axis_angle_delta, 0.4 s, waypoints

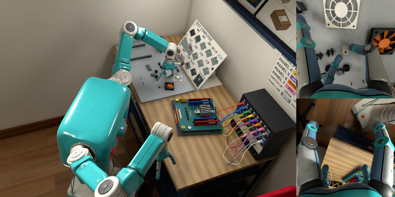R 367 -176 242, 0 -1 -100, -24 97 -1, 126, tips 0 -73 123, 72 0 123, 0 72 123, -72 0 123. L 278 609 40, 0 1 -100, 83 -55 -1, 24, tips 0 18 123, 90 0 114, 0 -19 123, -96 0 108. Base. Camera 418 -807 1326, -12 67 -73, 97 24 5

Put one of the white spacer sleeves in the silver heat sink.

right position: 0.0 0.0 0.0; rotation: -0.16 0.00 -0.99 0.5; ring: 0.0 0.0 0.0
left position: 0.1 0.0 -0.3; rotation: -0.04 -0.99 0.10 0.1; gripper: 1.8; thumb: 0.0 -0.4 0.0; index: 0.6 0.0 -0.5; middle: 0.0 0.4 0.0; ring: 0.0 0.0 0.0
base: 0.0 0.0 0.0
